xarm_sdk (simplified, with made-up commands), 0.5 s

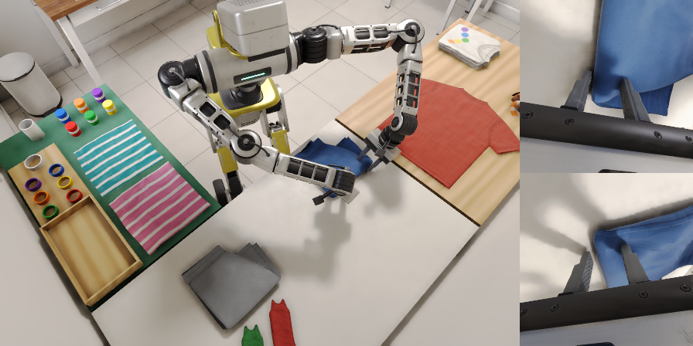R 416 190 24, -31 24 -92, -87 -45 18, 41. L 350 327 22, -5 -36 -93, -92 -34 18, 41. Base. Camera 862 -205 1061, -49 14 -86, 32 95 -3
right.set_servo_cartesian([416.5, 190.3, 23.9, 169.1, 20.7, -66.4])
right.set_gripper_position(317)
left.set_servo_cartesian([349.8, 326.7, 22.3, 168.8, -18.3, -66.2])
left.set_gripper_position(320)
base.move(0.0, 0.0, 0.0)

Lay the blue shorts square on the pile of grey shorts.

right.set_servo_cartesian([415.0, 191.4, 18.3, 169.1, 20.7, -66.4])
left.set_servo_cartesian([349.0, 323.6, 15.6, 168.8, -18.4, -66.2])
